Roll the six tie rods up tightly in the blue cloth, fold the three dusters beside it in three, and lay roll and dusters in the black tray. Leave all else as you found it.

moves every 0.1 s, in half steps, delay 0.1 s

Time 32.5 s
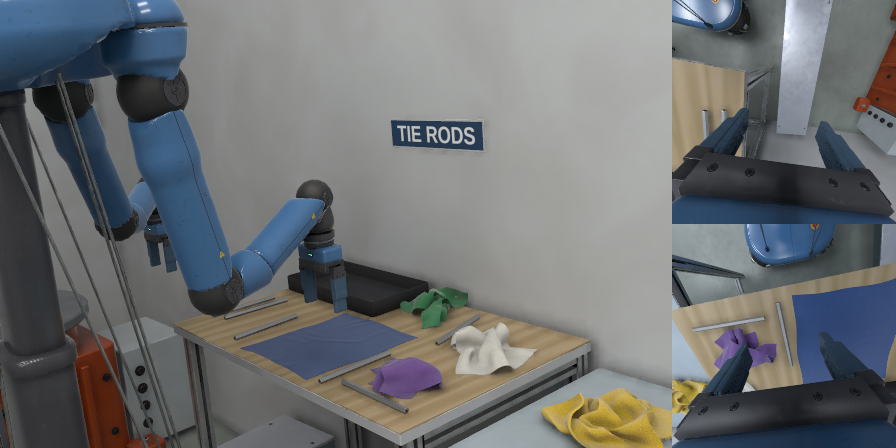C512 R486632644500600500439500579094e441599583 L368639780500600500439500579094e365587701

hold
B502500500
B506502500
B512504500
B518505500
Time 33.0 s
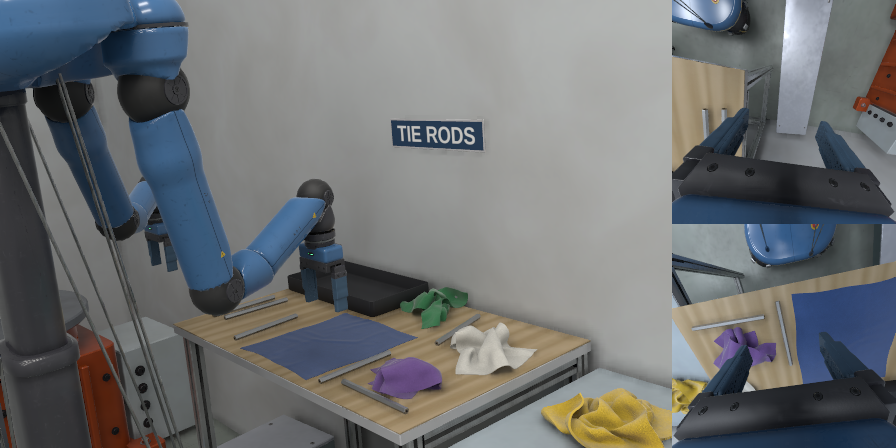C512 R487632645500600501439500579094e442599584 L369639781500600500439500579094e366587702

B523506500
B527508501
B530509501
B533510500
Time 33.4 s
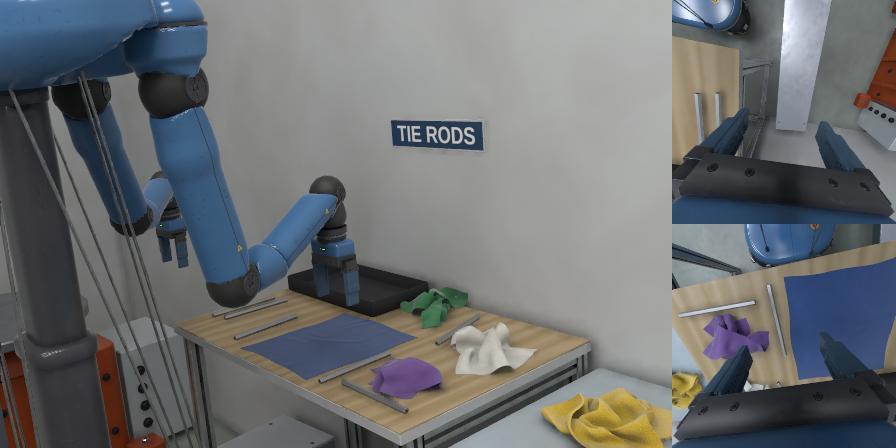C512 R493632655500600500439500579094e448599592 L375639791500600500439500579094e372587710

B534510500
B534510501
L500500500 B533510501
B531509500
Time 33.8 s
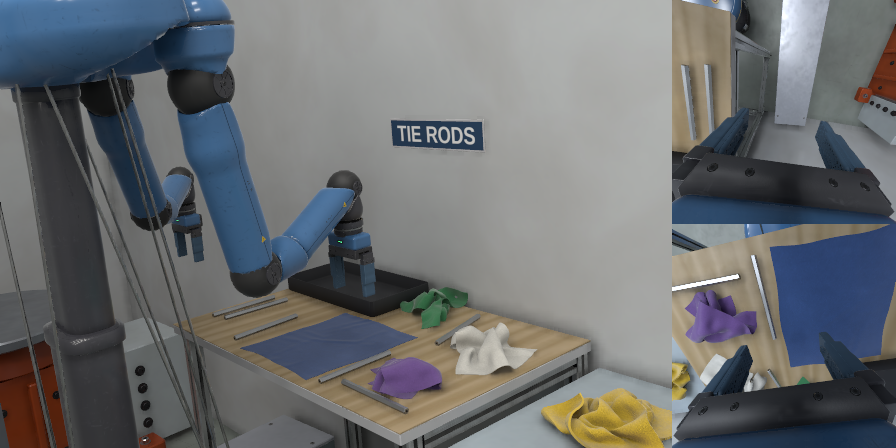C512 R503632668500600500438500579094e457599605 L384639804500600500438500579094e380587723

B528508500
B524507500
B519506500
B514504500
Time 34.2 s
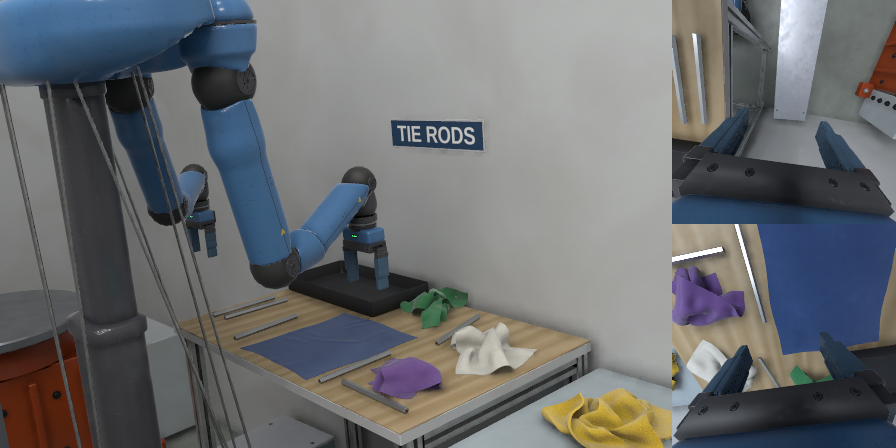C512 R510632678500600500438500579094e464599615 L392640814500600500438500579094e388587733

B509503500
hold
hold
hold
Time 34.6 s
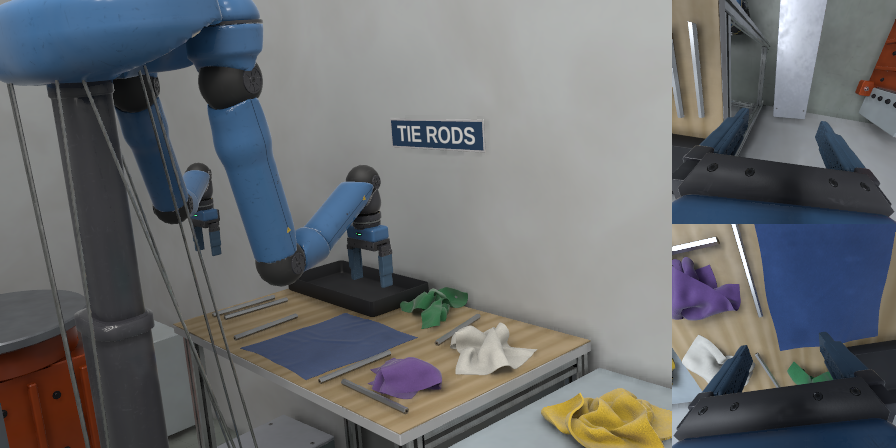C512 R512632681500600500438500579094e467599619 L394639817500600500438500579094e391587737

hold
hold
hold
R495508487500500500493 L514504484500500500494
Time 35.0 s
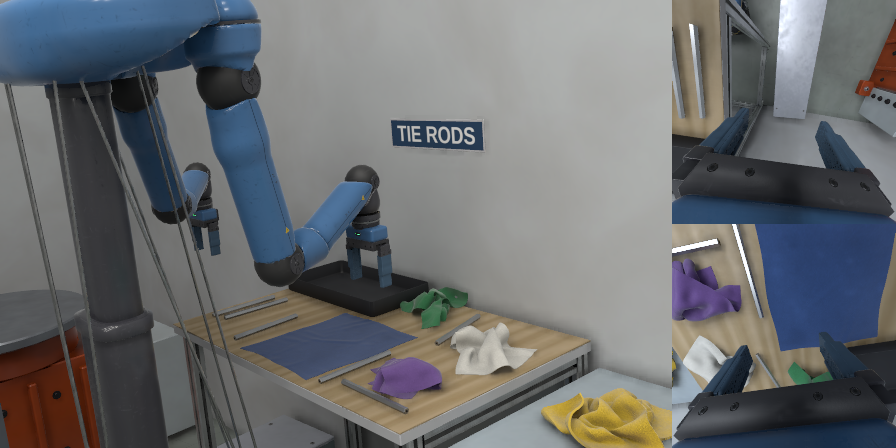C512 R511632680500600500438500579094e467599619 L393639816500600500438500579094e391587737

R486518468500500500479 L527508464500500500484
R478528451 L538510445
R472532439500500500464 L545510433500502500474
R471538432 L550512428
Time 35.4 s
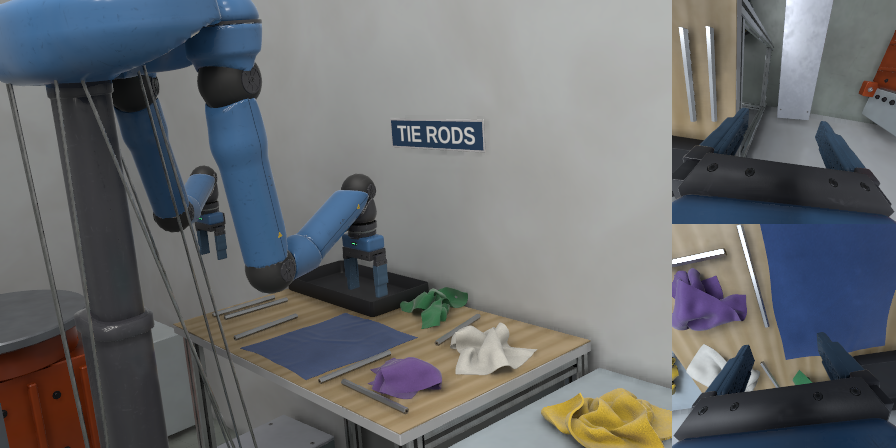C512 R508637673500600500438500579081e463600613 L400641808500600500439500579090e392591730

R471542432500500500470 L551514429500502500475
R472550439 L553518430
R477556448500500500493 L551520431500500500487
R481560459 L549526434498502499500
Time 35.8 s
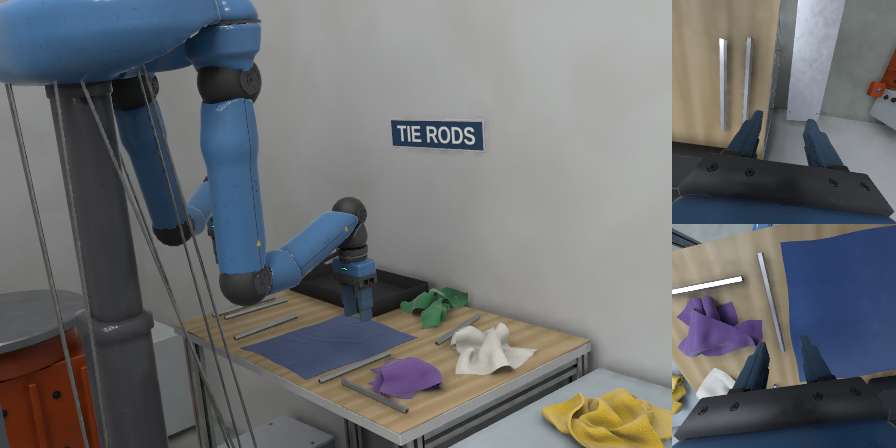C512 R502647658500600500438500579038e452601599 L412645792499600500440499580051e395597716

R485560469 L545534437499502497494
R489552480 L539548447
R496536489 L529558460500500500500
R499518497 L517554477
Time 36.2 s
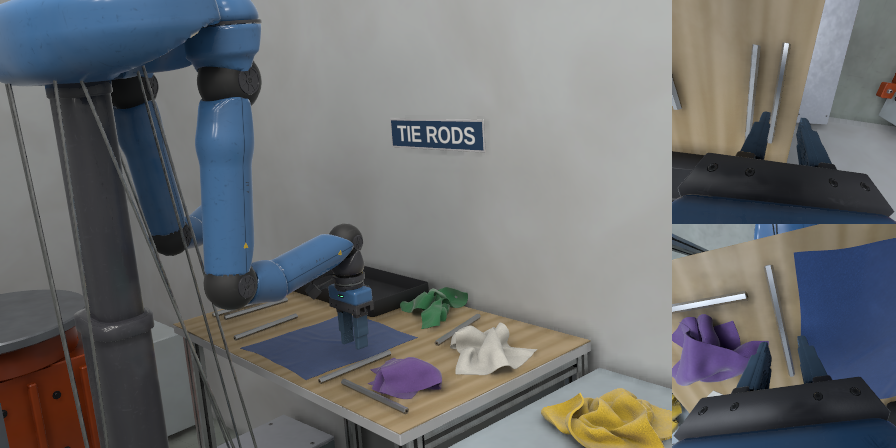C512 R499660652500600500438500579038e446600593 L421654779500600500440500580039e394599705

R500506500498500499497 L508542492
L503522499
L501506498500500500497
L499500497
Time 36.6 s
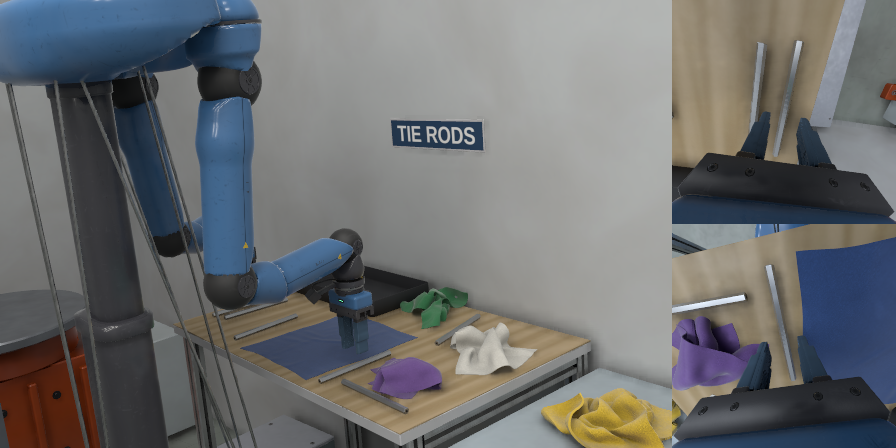C512 R499661652500600500438501579038e446600593 L423661777500600500440500580039e394600702

hold
hold
hold
hold
R499514502 L499514502
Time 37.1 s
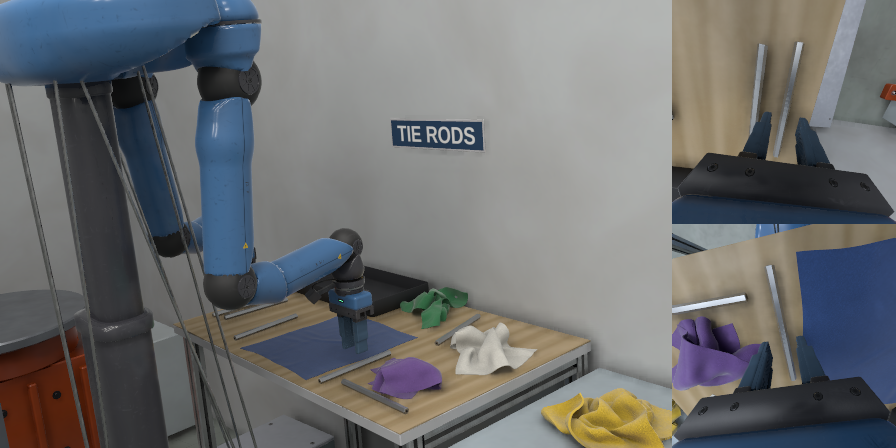C512 R499661652500600500438501579035e446600593 L423661777499600500440500580036e394600702

R497528501500500500496 L499528502500500500496
R498534499 L500534500
R498534499502500501495 L500534500
R500534500 L499532502
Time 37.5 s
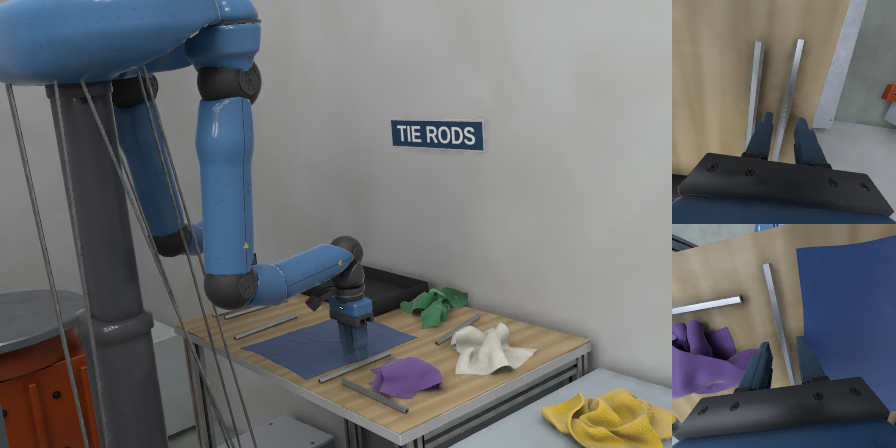C512 R499666652500600499438501579035e446600593 L423666777499600500440500580032e394600703

R500530500 L499528502
R500516500 L500516500
L500504500
hold
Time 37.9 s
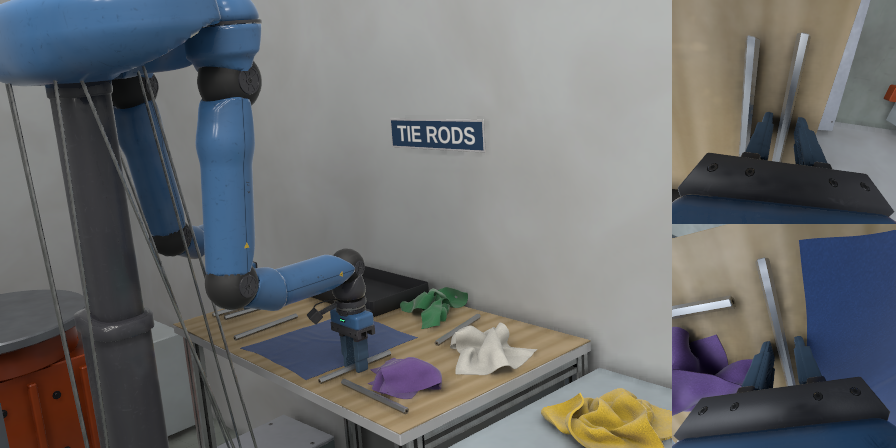C512 R499672652500600500438500579030e446600593 L422672777499600500440500580032e395600704

R500500500500500500470 L500500500500500500468
hold
hold
hold
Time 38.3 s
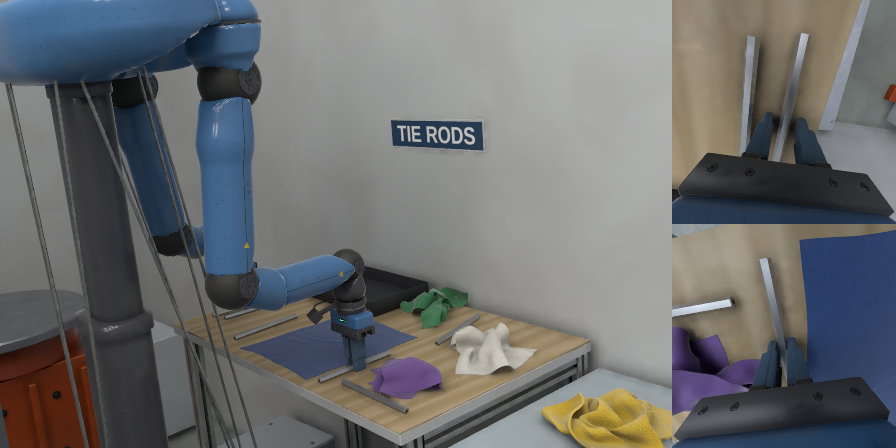C512 R499672652500600500438500579013e446600593 L423672777500600500440500580032e395600704

hold
hold
hold
hold
hold
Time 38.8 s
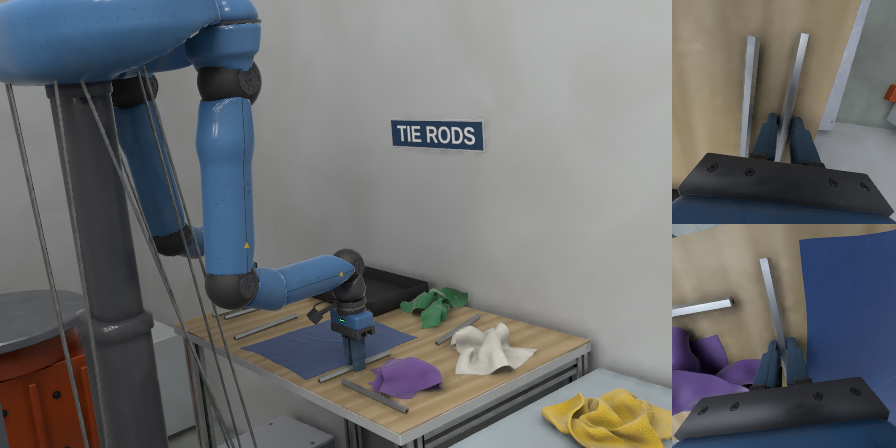C512 R499672652500600500438500579012e447600593 L423672777500600500440500580015e395600704

hold
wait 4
R497478501500494500500
R497456503500486500500
R492440508500478500500
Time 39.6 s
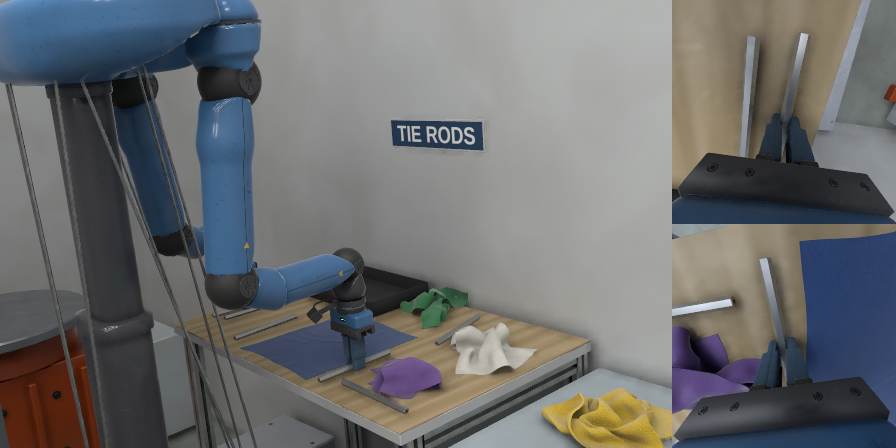C512 R499670652500600500437500578012e446600593 L423672777500600500440500580013e395600704

R487434514500474500500
R486448518498474499500
R485468519497472501500
R485482519499468502500
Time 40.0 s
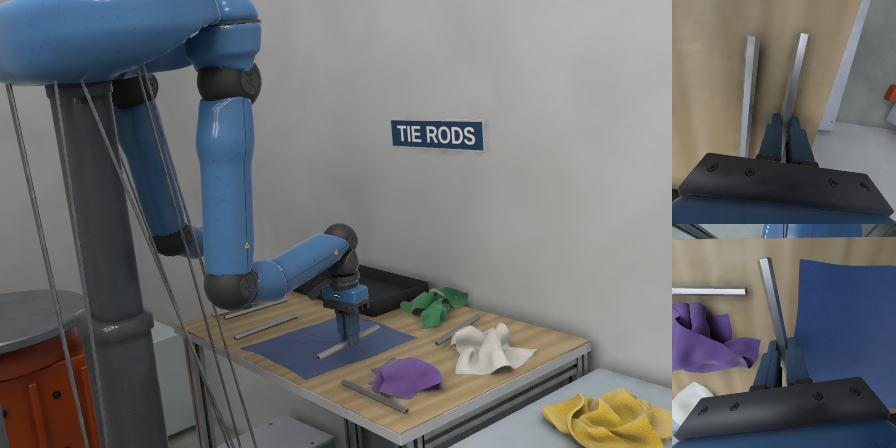C512 R496658655501600500424500565012e447600592 L423672777500600500440500580013e395600704

R482488521502466501500
R479490522502466501500
R479494523500466500500
R477498527500464500500
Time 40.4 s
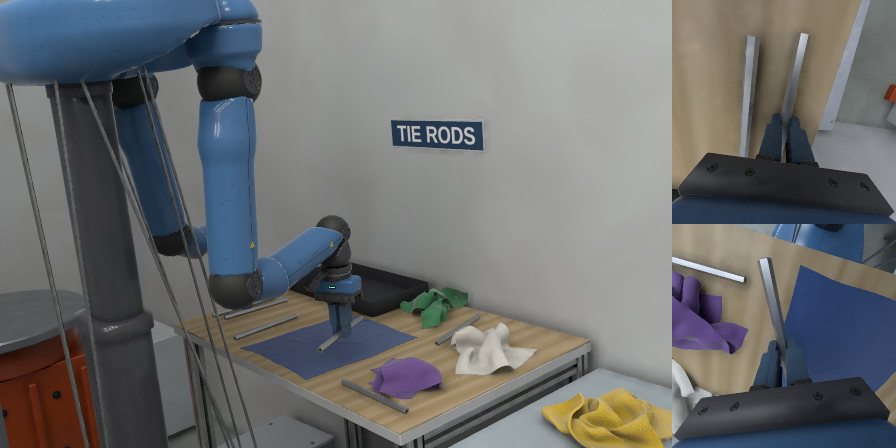C512 R492654660500600500410500543012e448600593 L423672777499600500440500580013e395600704

R476500529500464500500
R474502528500466500500
R474502528500466500500
R474500528500466500500
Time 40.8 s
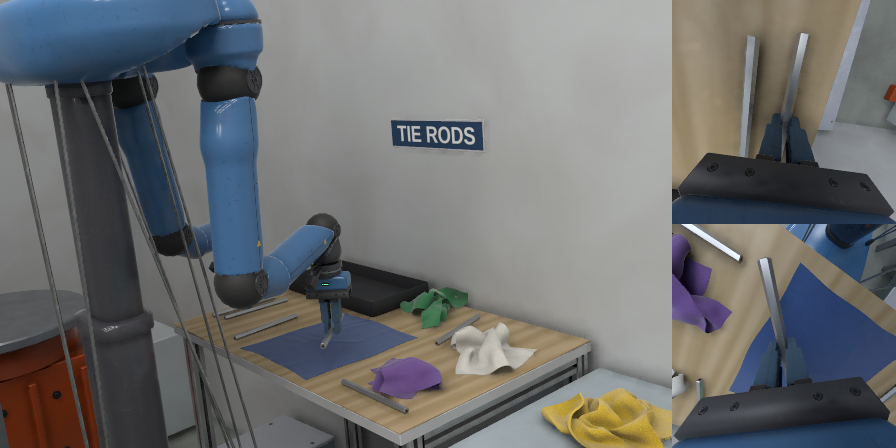C512 R487655666501600500402501517012e451601594 L423672777500600500440500580013e395600704

R474500528501466503500
R474502528501464503500
R476502529500464500500
R476502529500466500500
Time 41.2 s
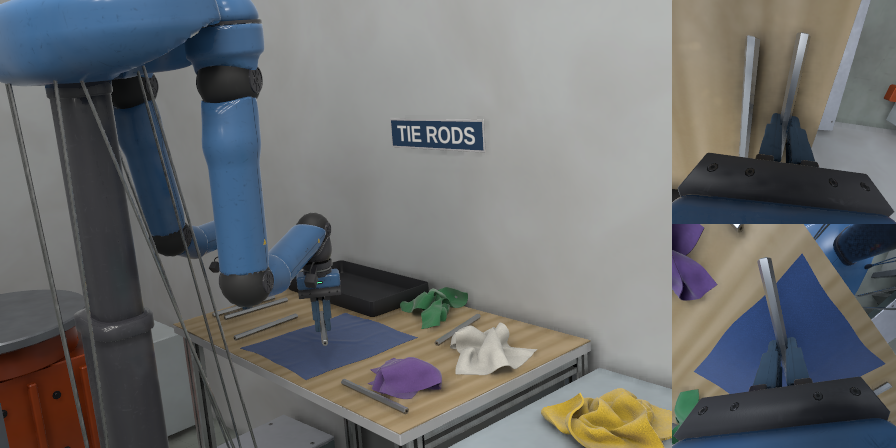C512 R481655672500600500401500490012e453601597 L423672777500600500440500580013e395600704

R474502528500466500500
R475502526500464500500
R478504525500464500500
R481508524502466501500
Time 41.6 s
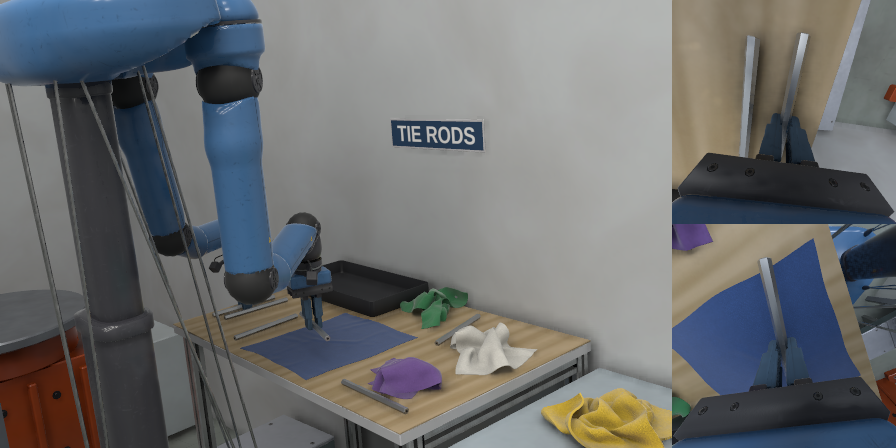C512 R476656678500600499407500463012e455601601 L423672777500600500440500580013e395600704

R482512521502468501500
R484520517500476500500
R485528515500484500500
R490538513500492500500
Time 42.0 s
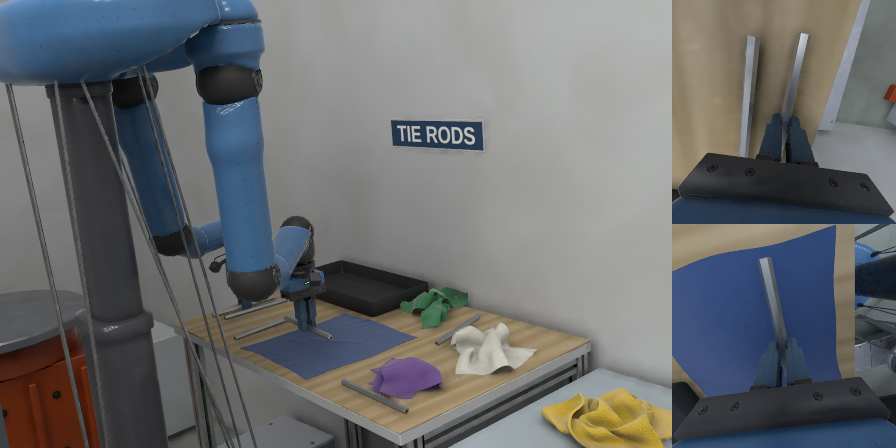C512 R471659683500600500418500443012e456601605 L423672777500600500440500580013e395600704

R494546508
R497546503
R498540499502500501510
R501522498
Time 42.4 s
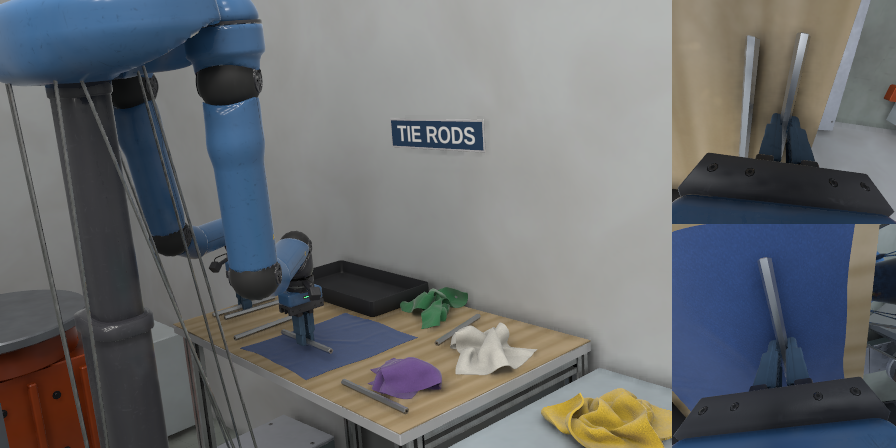C512 R470669685500600499420500440012e456601607 L423672777500600500440500580013e395600704

R501506498
hold
hold
hold
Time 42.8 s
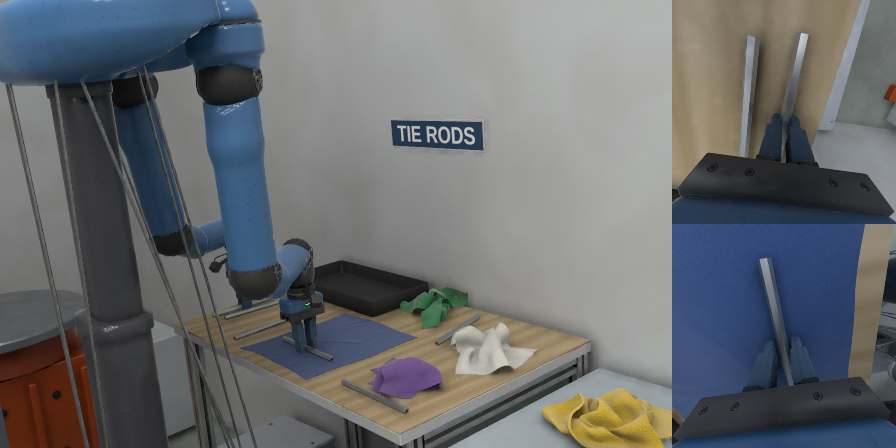C512 R470672685500600500420500440022e456601607 L423672777500600500440500580013e395600704

L500496500
L499480497500504500500
L503460493500508500500
L506440485500512500500
L511430476500516500500
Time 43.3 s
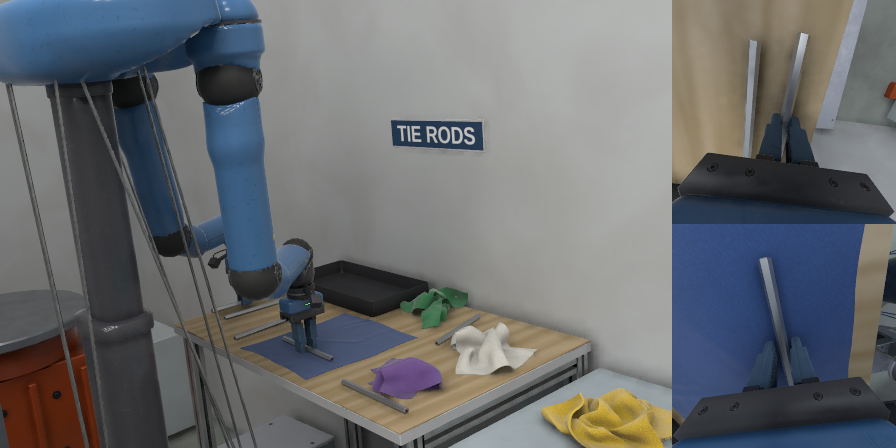C512 R470672685500600500420500440022e456601607 L423668777500600500443500582013e394600702

L517440466498522499500
R500496500 L524458456498528499500
R500478500 L530476448500530500500
R502458501500500500503 L532488442500532500500
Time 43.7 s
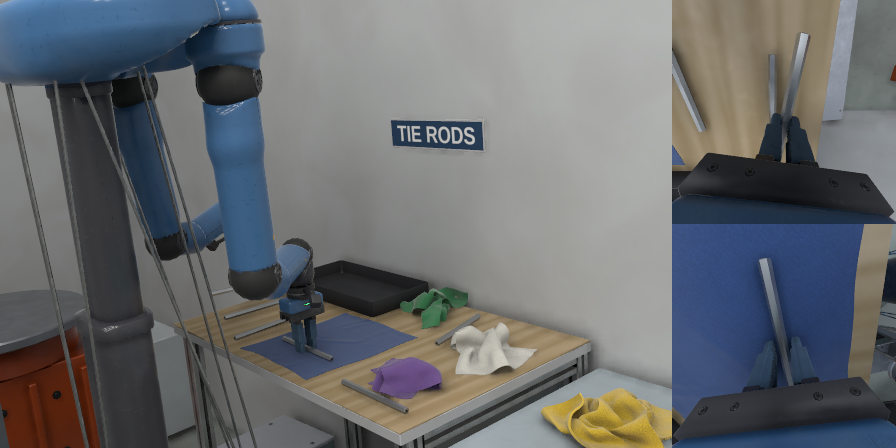C512 R470671685500600500420500440022e456601607 L427655769500600500457500590013e393601697

R507442499 L534496438498532499500
R515434500500502500504 L535498437498532499500
R531444503500514500500 L535500437500532500500
R549464504503526499505 L537500437500532500500
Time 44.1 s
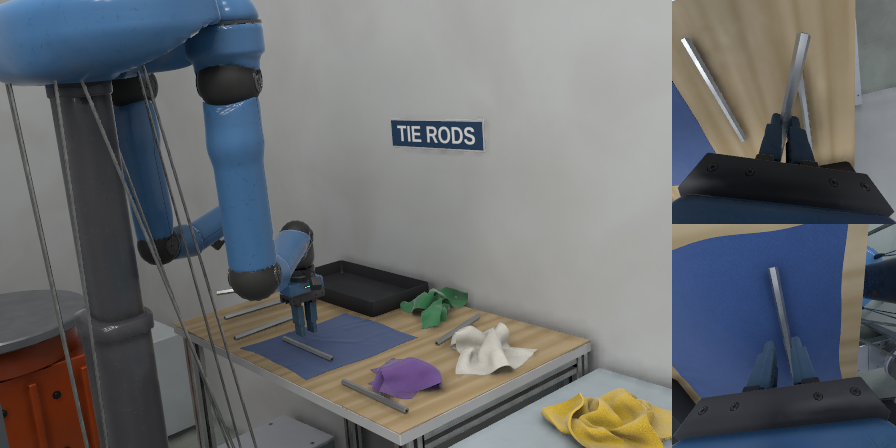C512 R472659685500600501420500440022e456601606 L434653756500600500481500598013e390601690

R564480504503532499500 L537500437498532499500
R575490505503534499500 L536500439498530499500
R578494506503534499500 L534500438498530499500
R578496506503534497500 L535500437500532500500
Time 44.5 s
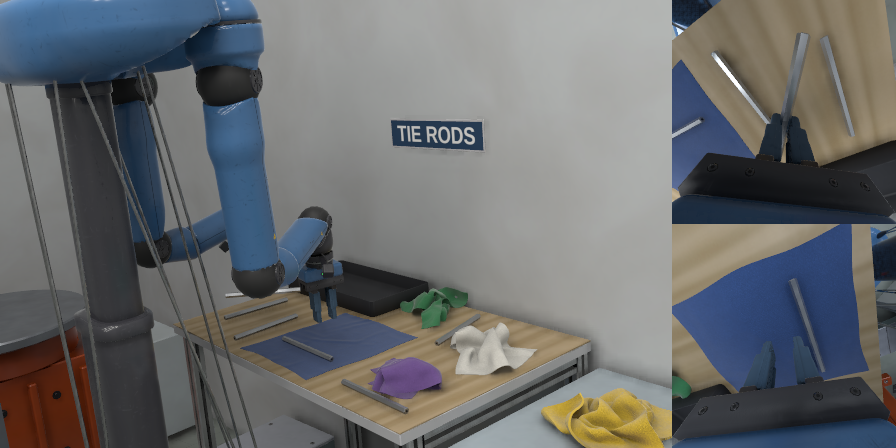C512 R485654686501600503408502460027e458601609 L442654742499600500505500600013e386601685

R578496506503534497500 L535500437500532500500
R577494504503534497503 L537498437499530497500
R577494504505534498500 L537498437499530497500
R579494504504534500500 L535500437498532499500
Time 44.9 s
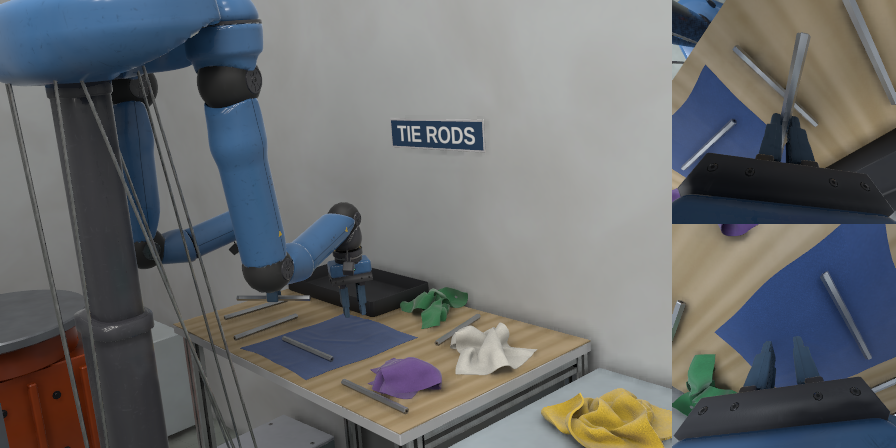C512 R503653687503600505401503485027e462600615 L450654728500600501529500596013e383601685

R579494504503534499500 L535500437498532499500
R579494504503536497500 L537500437498532499500
R579496504503536497500 L537500437500530500500
R579494504503534497500 L537498437500530500500
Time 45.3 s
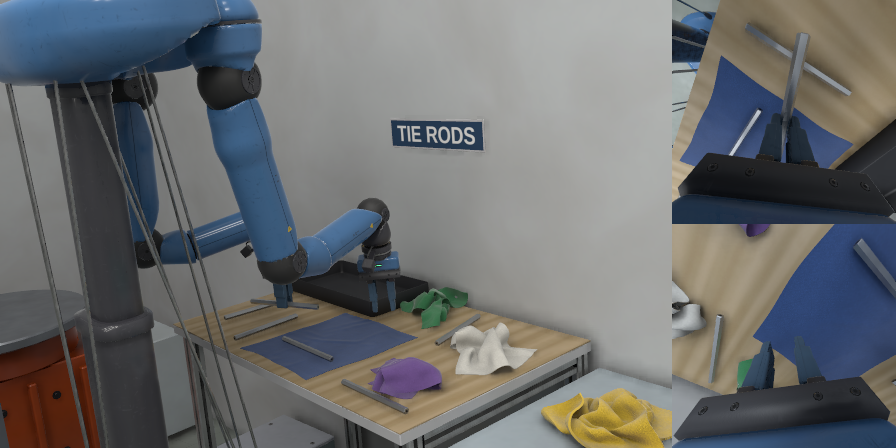C512 R520652688505600507401504513030e469598621 L458654714500600500551500586013e383601686

R577494504503534497500 L537498437498532499500
R576494505505534498503 L536502439498532499500
R575496505504534500500 L534508443498530499500
R573500504503534499500 L532516447498528499500
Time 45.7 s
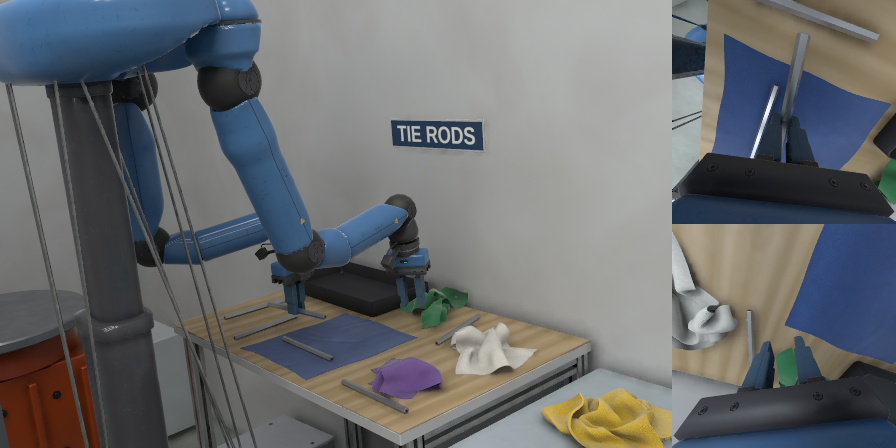C512 R538651690508599508408504539030e478595627 L466654700500600501571500571013e387601688

R567508506503532497500 L528524456500518500500
R560516509503530497500 L521530468
R553532513503518499500 L515532476
R549546513501506498500 L510530483498500499500
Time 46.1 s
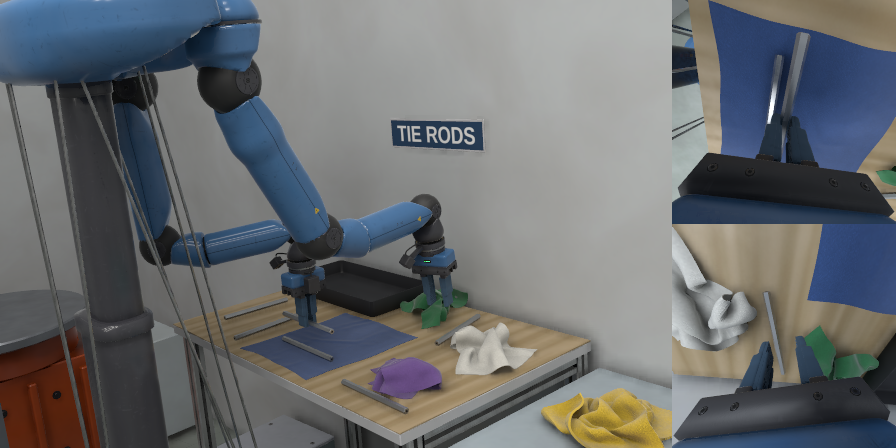C512 R553653691510599508420503560033e488590632 L472659690500600501580500560013e393601688

R534546513 L506518492
R519538511
R508520506
R502504501
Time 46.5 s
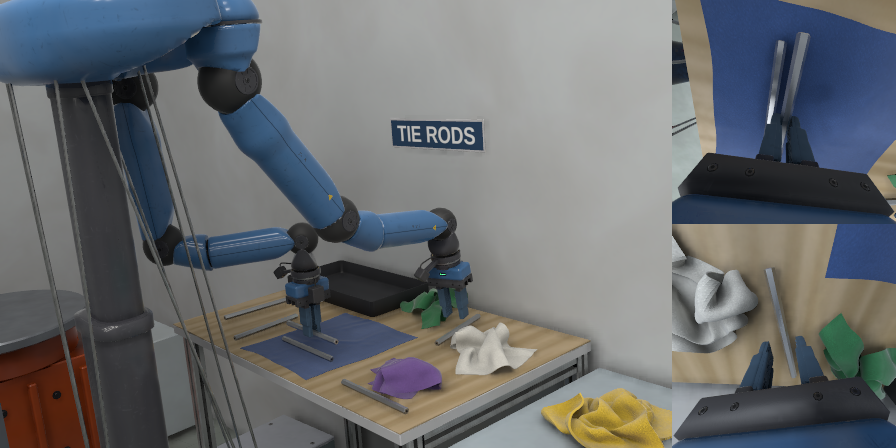C512 R561663694511599508422503563033e496583638 L474664688500600500580500560013e394601688

L498500499
hold
hold
hold
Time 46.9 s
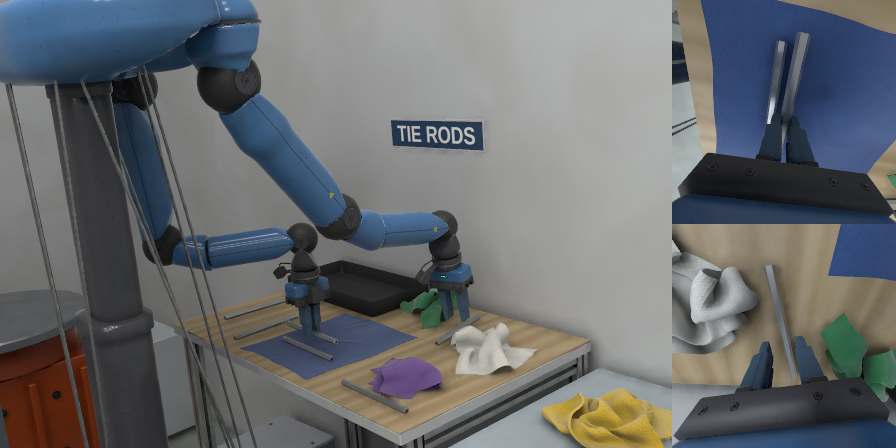C512 R561663694511599508422504562033e496583639 L474664688500600500580500560013e394601688

R499512502499500502497 L503510499
R499522502498500504500 L503522497
R501526503499500506500 L503526497
R501526503499500506500 L503524499500500500510
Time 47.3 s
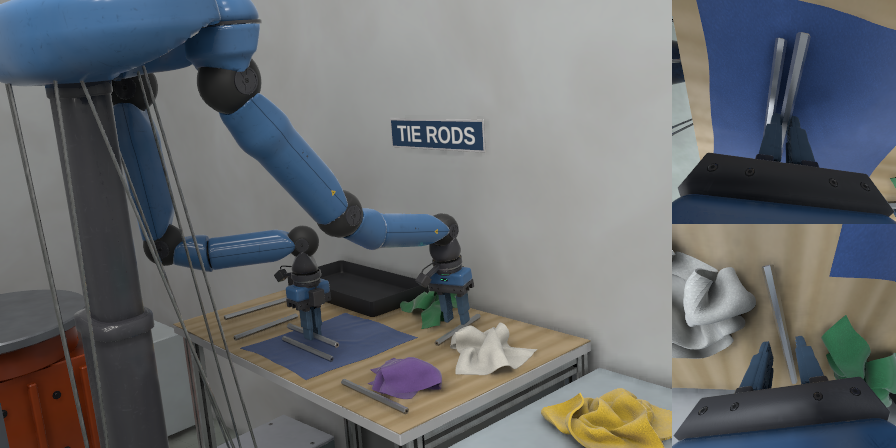C512 R561666694510599508422503562033e498581640 L474666688500600500580500560013e395601688

R501524503498500504500 L501516498500500500508
R502520501498500504500
R500510500
R498502499
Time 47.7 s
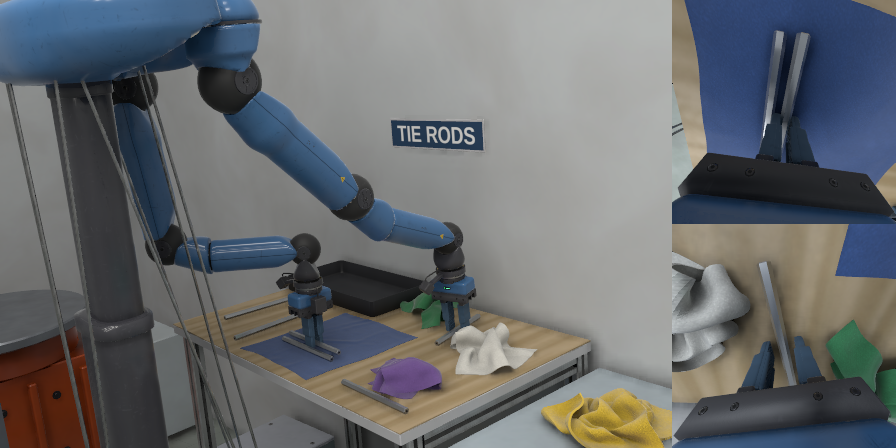C512 R561672695506600507422500562030e505574646 L475670687500600500580500560016e395601688

hold
R498500499500500500470
hold
hold
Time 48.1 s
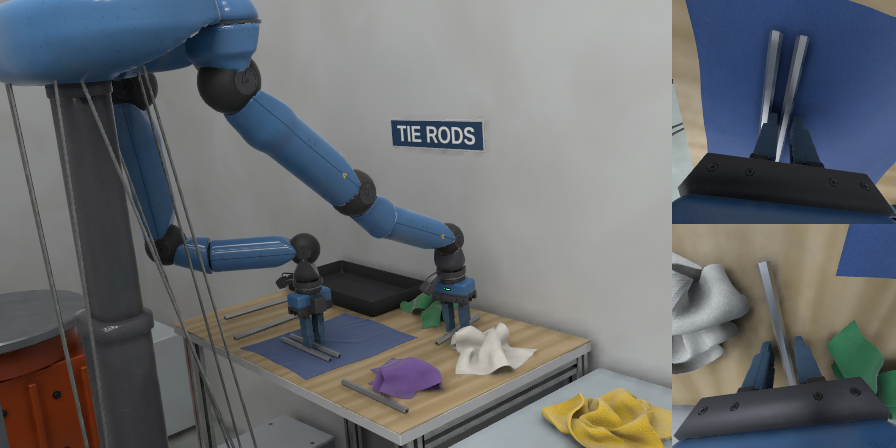C512 R561672695506600507422500562030e505573646 L475670687500600500580500560021e395601688

hold
hold
hold
hold
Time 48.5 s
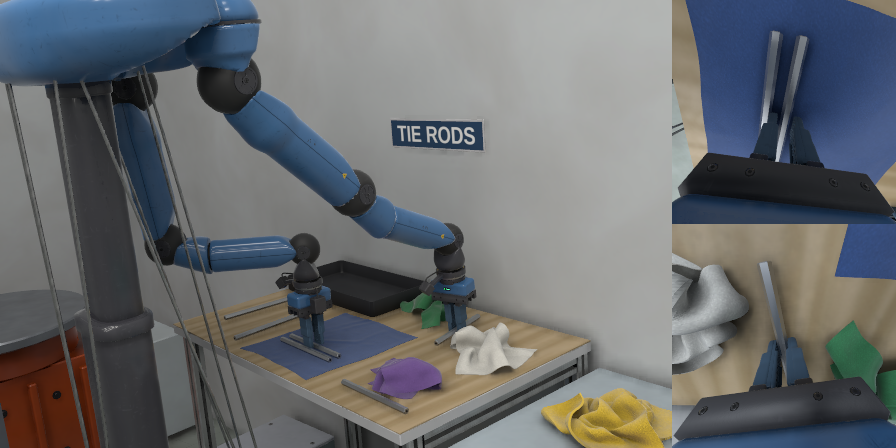C512 R561672695505600507422500562013e505573646 L475670687500600500580500560021e395601688

hold
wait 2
L500496500500500500503
L500478500
L499460502500500500506
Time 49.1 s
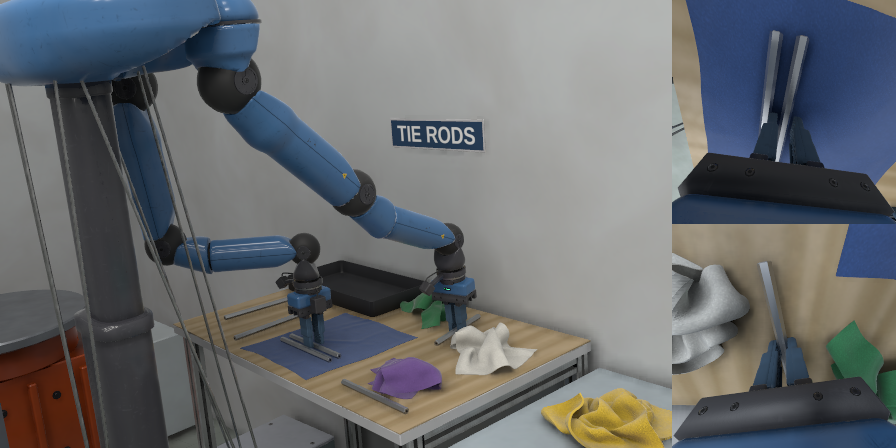C512 R561672695506600507422500562012e505573646 L475669687500600500580500560021e395601688

L496446509
R500498500 L491440520500496500500
R496482498500496500500 L484454530500484500500
R493462497500494500500 L478474539500474500500
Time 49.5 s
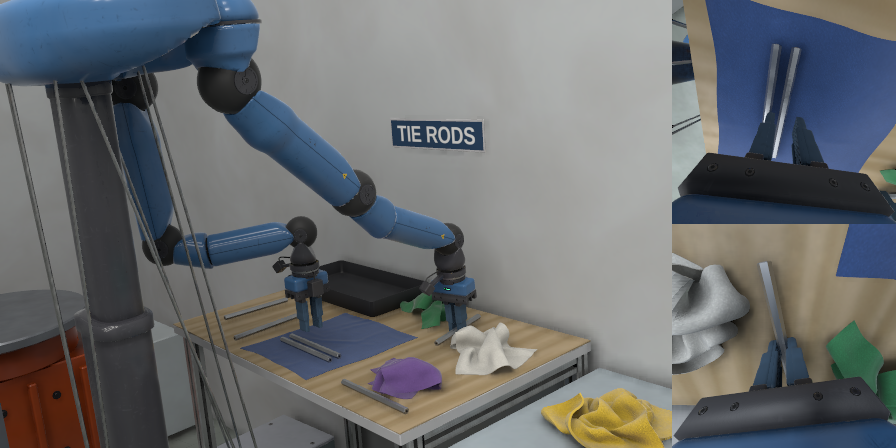C512 R561672695506600507422500562012e505573646 L474658690500600500579500561027e393601688

R483444495500492500500 L474488548500470500500
R475430493500488500500 L472496553502468501500
R465430491500484500500 L469498556502468501500
R451440491499478502500 L467500560500466500500
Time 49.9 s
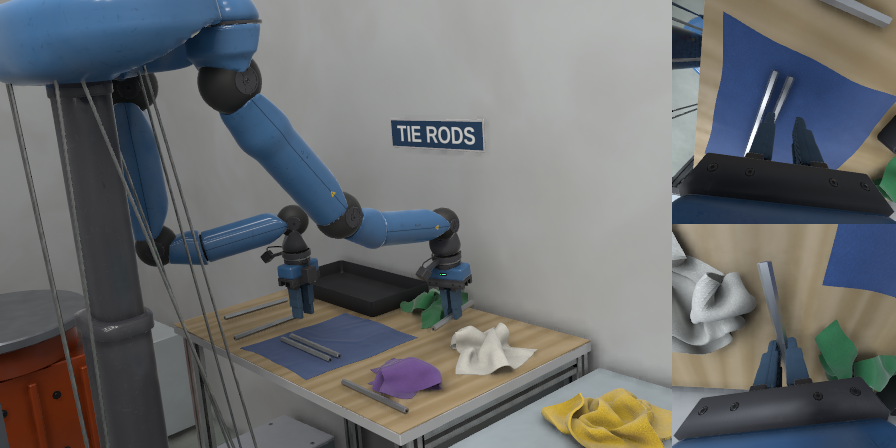C512 R558660694506600507418500557012e496584638 L468655700500600500564500577027e389601688

R438454492499472502500 L467500564500466500500
R428470494499468502500 L467500564502466501500
R420480493499464502500 L465500563502464501503
R414486492500462500500 L465500563500464500500
